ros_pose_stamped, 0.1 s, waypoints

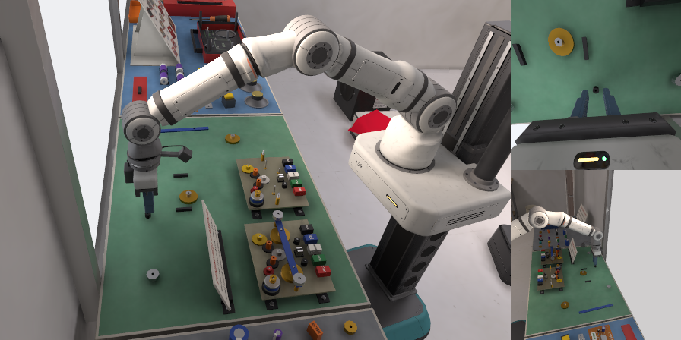R 761 -44 47, -2 0 -100, 18 98 0, 27. Base. Camera 852 659 730, -35 -69 -63, -92 37 10
pose: {position: {x: 0.7611, y: -0.0439, z: 0.0472}, orientation: {x: -0.091, y: -0.996, z: 0.002, w: 0.007}}
gripper: {position: 0.0270}
base: {forward: 0.0000, left: 0.0000, turn_left: 0.000}

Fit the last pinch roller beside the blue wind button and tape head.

pose: {position: {x: 0.7669, y: -0.0453, z: 0.0438}, orientation: {x: -0.089, y: -0.996, z: -0.001, w: 0.005}}
base: {forward: -0.0007, left: 0.0000, turn_left: 0.000}
